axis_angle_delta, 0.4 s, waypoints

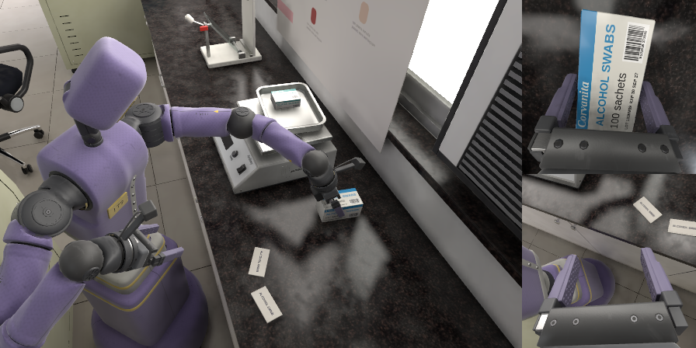R 305 -82 199, 19 78 -59, 96 -28 -7, 68. L 558 303 43, 33 26 -90, 62 -79 0, 68. Camera 664 -377 819, -31 63 -71, 90 44 0

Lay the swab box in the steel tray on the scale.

right position: 0.0 0.0 0.0; rotation: 0.93 0.36 0.07 0.1
left position: 0.0 0.0 0.0; gripper: 6.5
